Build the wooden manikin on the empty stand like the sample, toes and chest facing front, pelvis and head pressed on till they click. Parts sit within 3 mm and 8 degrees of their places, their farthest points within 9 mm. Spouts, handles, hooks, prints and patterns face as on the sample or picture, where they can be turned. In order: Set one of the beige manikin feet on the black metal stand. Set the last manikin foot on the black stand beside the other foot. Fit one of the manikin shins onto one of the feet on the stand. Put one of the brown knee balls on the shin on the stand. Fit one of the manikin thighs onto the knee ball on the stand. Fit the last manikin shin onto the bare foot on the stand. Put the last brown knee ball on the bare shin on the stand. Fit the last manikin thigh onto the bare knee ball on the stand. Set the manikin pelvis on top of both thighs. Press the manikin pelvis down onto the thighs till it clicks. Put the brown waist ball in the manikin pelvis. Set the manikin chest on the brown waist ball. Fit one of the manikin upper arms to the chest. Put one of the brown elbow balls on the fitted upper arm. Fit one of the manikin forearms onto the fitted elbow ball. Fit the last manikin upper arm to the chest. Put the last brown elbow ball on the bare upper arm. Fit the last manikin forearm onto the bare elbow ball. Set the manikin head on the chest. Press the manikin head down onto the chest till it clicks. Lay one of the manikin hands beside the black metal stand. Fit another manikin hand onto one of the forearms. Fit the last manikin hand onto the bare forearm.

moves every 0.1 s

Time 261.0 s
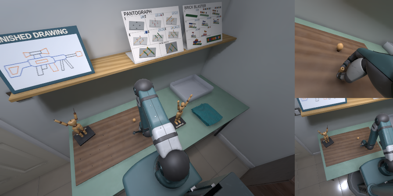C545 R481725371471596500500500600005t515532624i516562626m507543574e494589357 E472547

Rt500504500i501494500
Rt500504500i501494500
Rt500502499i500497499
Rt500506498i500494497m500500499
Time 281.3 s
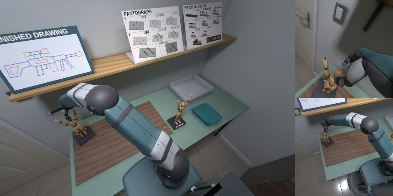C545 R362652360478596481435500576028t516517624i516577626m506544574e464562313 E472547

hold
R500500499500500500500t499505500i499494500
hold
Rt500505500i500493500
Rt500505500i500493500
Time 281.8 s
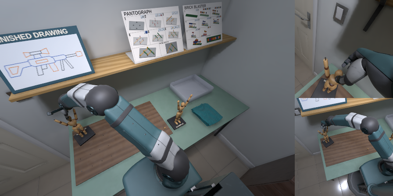C545 R362652360478596481435500576021t515521625i515571626m506544574e464562313 E472547

Rt500504500i500493500
Rt500505500i500493500
Rt500505500i501492500
Rt500505500i501492500
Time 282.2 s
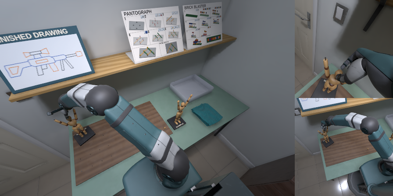C545 R362652360478596481435500576010t515527625i516561626m506544574e464562313 E472547

Rt500505500i501492500
Rt500505500i501492500
Rt500505500i501493499
Rt500506500
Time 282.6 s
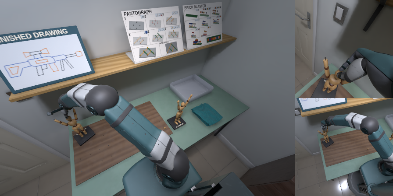C545 R362652360478596481435500576000t515533625i517551626m506544574e464562313 E472547

Rt500506500
Rt500506500
R500502500t500506499
R500505500t500505499
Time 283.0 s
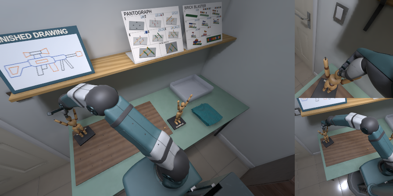C545 R362652360478596481435500576000t515538625i517550625m506544574e464562313 E472547

R500507500t500505498i500496499m500500499
R500507499m500500497
R500510499
R500512499m500500497
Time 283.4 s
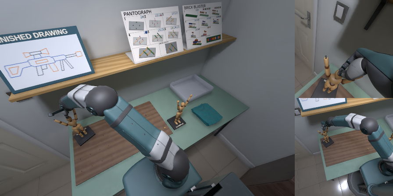C545 R361654360477596481435499576000t515538624i517549625m506544571e463563313 E472547

R499511499m500500497
R500513498t501507498i501496499
R500515498t501511496i501493497m500500497
R500516498t501513496i501492497m500500497
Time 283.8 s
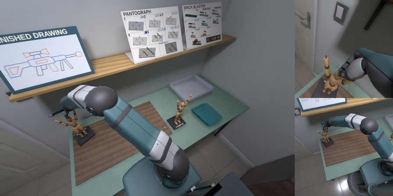C545 R360655360476595482435498576000t515537625i517546624m506544568e462564314 E472547

R500516498t501511497i501495498m500500497
hold
Rt501511497i500497499m500501498
Rt501510497m500501500
Ri500498499m500500501
hold
R500515498
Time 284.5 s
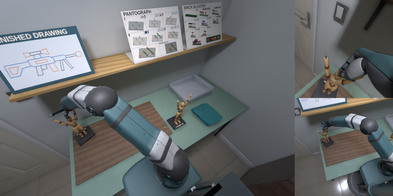C545 R360655360476595482435498576000t515537625i518546624m506544566e462564314 E472547

R501509498m500500501
R502503499
R502496500
R502491500
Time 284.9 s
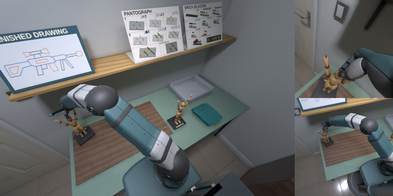C545 R362654360478596481435500576000t515537625i517547624m506544567e463563313 E472547

R501490500t501509498
Rt501510497
hold
Rt501509498i500499500m500500501
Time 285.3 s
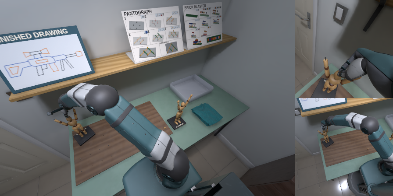C545 R362652360478596481435500576000t514537625i517547624m506544567e464562313 E472547

Ri500498500
R500500500t501508498m500500502
Rt501510497i501493498m500499500
R502500498t501505499i501496499m500500498
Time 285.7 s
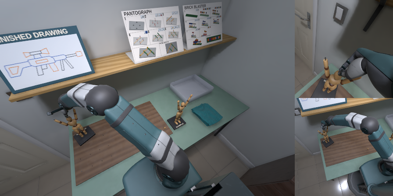C545 R362652360478596481435500576000t514540625i517550625m506544568e464562313 E472547

R508499491500499500500i501497499m500500499
R517499486t501502499i501500500m500500501
R529502487502498499500t501502499i500501500m500500503
R538507490503498499500t501502499m500500504
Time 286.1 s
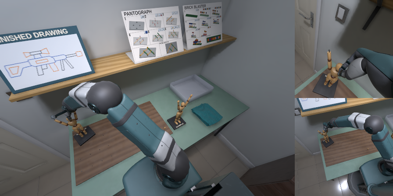C545 R371653355479596482433499575000t515538625i518549625m506544569e468556310 E472547

R546510493503498498500m500500504
R550513495503499498500
R551514498504499498500i500501500
R552516499504498497500
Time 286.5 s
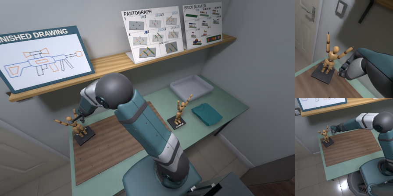C545 R392658353481597488432496573000t515538625i518549625m506544572e477548308 E472547

R552517501505498496500
R551518503505499497500
R551518504505500497500
R550519505505500496500
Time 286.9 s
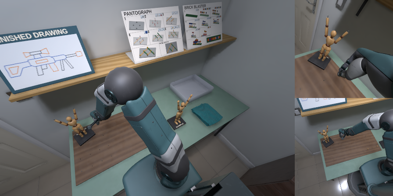C545 R414666354485599495431494572000t515537625i518549625m506544572e484544309 E472547

R550520508505500496500
R550521509505501495500
R550522509505501495500
R550522509505502495500
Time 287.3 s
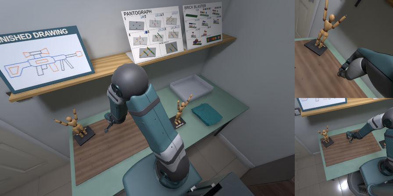C545 R435675358491600502431492572000t515537625i518549625m506544572e487544313 E472547

R550521509505502495500t500503499
R550520510505503495500
R550521510505503495500i500502500
R550521510505504495500
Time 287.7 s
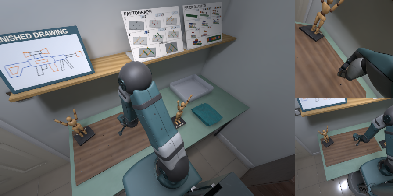C545 R456684361498600510434492574000t514537625i518549625m506544572e490547322 E472547

R550521510504504495500
R550521510504505494500
R551521509504505494500
R551521509504506494500
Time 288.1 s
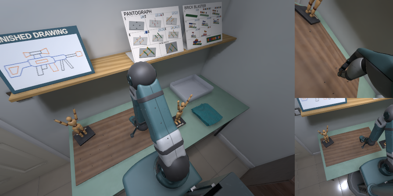C545 R477693365507599515439492579000t514537625i518549625m506544572e494553333 E472547

R551521510504506494500
R550522510503507493500
R550522509503507493500
R550521509503507493500
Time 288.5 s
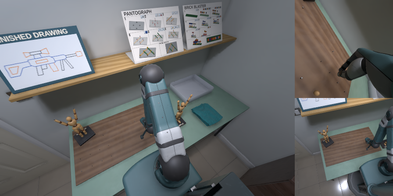C545 R498702369518597519446494584000t514537625i518549625m506544572e503563346 E472547

R551521510502507493500
R551521510502508493500
R551521509502508493500
R549520509501507493500
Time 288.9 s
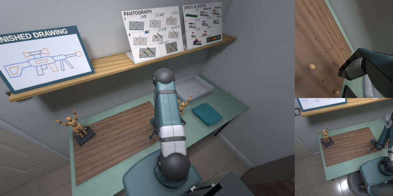C545 R519711373529594518455496589000t514537625i518549625m506544572e517574356 E472547

R548520509500506493500
R544519507500506493500
R536515505500505495500
R526510504500503496500
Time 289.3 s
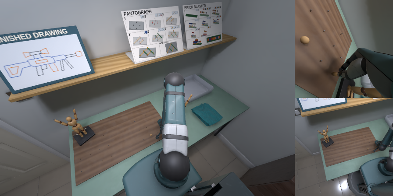C546 R534718375537591516462500592000t514537625i518549625m506544572e531582359 E472547

R514505503
hold
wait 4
Rt500503498
Rt500501499i499505501
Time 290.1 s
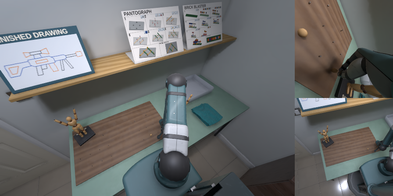C545 R538719376540591515462501593000t514537625i518549625m506544572e533583360 E472547

Rt500493500i498513502m500500501
Rt500486500i498523502
Rt500486500i498522501m500500502
Ri499513498m500500501
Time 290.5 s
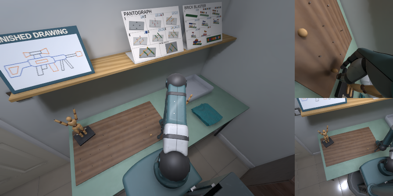C545 R538719376539591515462501593014t514526624i516566627m506544574e533583360 E472547

Rt501496500
Rt501499500
hold
Rt500501500
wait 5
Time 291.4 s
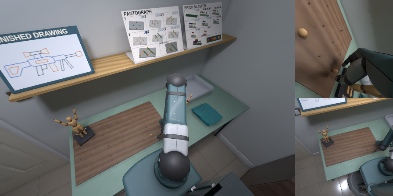C545 R538719376539591515462501593019t515523624i515571625m506544574e533583360 E472547

R500504500
R500512500
R500516500
R500516499
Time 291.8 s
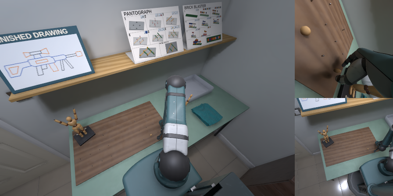C545 R538723376539591515462501593019t515523624i515571625m506544574e534587361 E472547

R500511499t500501500
R500505499
hold
hold
Rt500504500i500497500
